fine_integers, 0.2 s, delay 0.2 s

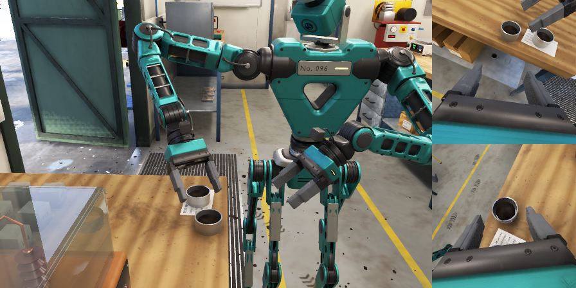R 422 -347 77, 64 37 -67, 50 -87 0, 80. L 418 -145 78, 21 -77 -61, -96 -27 0, 80. Camera 1135 -299 509, -92 -2 -40, -2 100 1
42167,-34679,7659,-26019,-6944,-11506,8039,41804,-14497,7794,19252,-14587,9524,7962

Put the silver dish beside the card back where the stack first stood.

42282,-34666,7667,-26063,-7019,-11387,8039,41869,-14320,7777,19252,-14597,9495,7962
